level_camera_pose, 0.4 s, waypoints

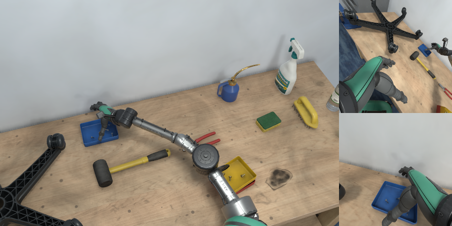R -291 1218 850, -56 82 -12, -31 -7 95, 96, tips 15 -31 112, 21 124 112, 4 124 113, -13 125 109, -29 119 90. L -123 1047 292, 38 59 71, 91 -36 -18, 96, tips 15 12 123, 21 -106 124, 4 -106 125, -13 -107 122, -28 -104 102. Camera 1294, 1 80 60, 100 -2 0
R427805462444582488469493595096t500500500i500500500m500500500r500500500l500500500 L469762323538559571591464482096t500500500i500500500m500500500r500500500l500500500

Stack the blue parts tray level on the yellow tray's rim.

R427806463443581488470493595096t500501499l500501499 L470762323538559571591464481096
